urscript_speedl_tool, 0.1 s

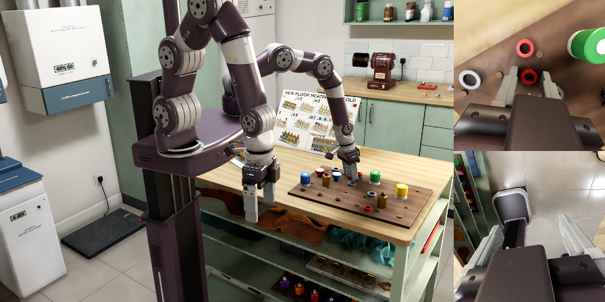R 54 490 855, 0 100 0, -48 0 -88, 94. L 473 729 1493, 22 98 5, 24 0 -97, 39. Base. Camera 759, -2 37 93, 100 6 0

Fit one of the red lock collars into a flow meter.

speedl(in_tool([0.000, 0.000, 0.000, 0.00, 0.00, 0.00]), a=5) # right
rq_move(0) # right
speedl(in_tool([-0.003, 0.002, 0.004, 0.00, -0.02, 0.01]), a=5) # left
rq_move(255) # left
set_base([0.000, 0.000, 0.00])
